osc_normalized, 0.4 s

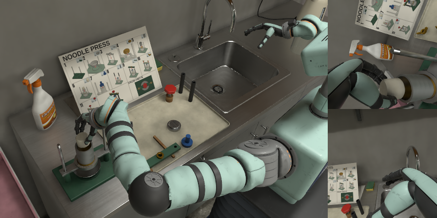R 397 -273 344, 34 73 -60, 92 -40 3, 81, tips 13 -10 103, 18 89 104, 3 90 105. L 507 463 210, 7 43 -90, -99 16 0, 34, tips 13 -15 105, 18 -61 105, 4 -62 105. Base. Camera -88 760 996, 47 -53 -71, -69 -72 8

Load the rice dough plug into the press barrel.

[0.000, 0.000, 0.000, 0.000, 0.000, 0.000, -1.00, 0.000, 0.000, 0.000, 0.000, 0.000, 0.000, 0.000, 0.000, 0.000, 0.010, -0.001, -0.055, 0.019, -0.002, 0.000, 0.24, 0.000, 0.000, 0.000, 0.000, 0.000, 0.000, 0.000, 0.000, 0.000, 0.000, 0.000, 0.000]
